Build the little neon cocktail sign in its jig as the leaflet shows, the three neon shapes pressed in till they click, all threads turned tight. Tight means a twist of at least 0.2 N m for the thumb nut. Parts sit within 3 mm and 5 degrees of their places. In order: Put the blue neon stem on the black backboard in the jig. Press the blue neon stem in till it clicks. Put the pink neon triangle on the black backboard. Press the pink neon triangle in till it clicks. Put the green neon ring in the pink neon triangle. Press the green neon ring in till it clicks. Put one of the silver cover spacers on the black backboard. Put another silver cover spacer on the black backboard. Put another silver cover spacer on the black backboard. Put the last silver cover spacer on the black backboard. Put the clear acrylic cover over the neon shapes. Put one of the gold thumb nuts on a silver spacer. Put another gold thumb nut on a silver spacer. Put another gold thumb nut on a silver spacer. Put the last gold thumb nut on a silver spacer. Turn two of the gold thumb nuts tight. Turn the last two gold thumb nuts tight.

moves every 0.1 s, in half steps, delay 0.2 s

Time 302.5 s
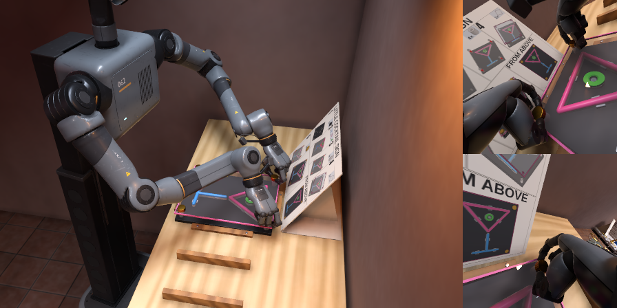C536 R528743487500600500540500409007t516530607i526565608m506544565r487541558e437692464 L541742543500600501436499577009t517472607i525437608m506456565r487459558e478673634

R498498498500480500500i500501500r500499501 L500500498500480500500t499501500i500499500
R498500498500438500500t500498500i500502500 L498502498500440500500t499502500i500498500
R498500496500412500500t500498500i500502500e458500408 L498502498500414500500t500503500i500497500
R500500496502398500500t500497501i500503500 L500500500500398500500t500504501i500496500
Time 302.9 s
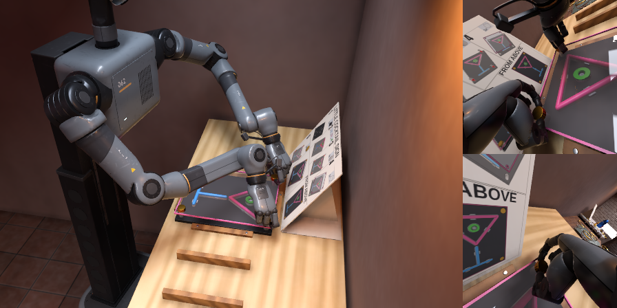C536 R528743487500600500540500408010t516528607i526567609m506544565r487541558e438693467 L541742542500600500436500577011t516473607i526436608m506456566r487460558e480670635

R500502496502390500500t500497501 L500500500502388500500t500504500i500496500e452594440
R500502498502386500500t500497500i500501499e464460397 L500500500502386498500t500501500
R500502500502384500500 L498500502502386498500
R500502502502384500500 L498500500502386498500m500500501r500500501
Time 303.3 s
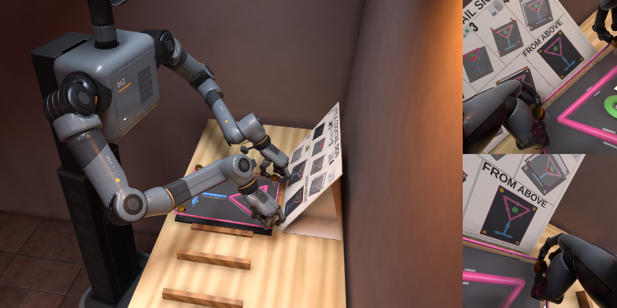C536 R528742486500600499588500453014t516526608i526569609m506544566r487541558e431690451 L540742543499600499402499520017t516477607i526432608m506456566r487460558e471685628

R498502500504390500500t501503501i500497501m500500509r500499509e515420429 L498498498504390500500t501497500i500503501m500500509r500500508e499550384
R498502498504404500500t501504501 L496498496504402500500t501495500i499504501r500500508
R500502496502414500500i500496501 L498500496504414500500i500504500m500500506
R500502498502434500500t500502500i500501500 L498500498502434500500i500501500
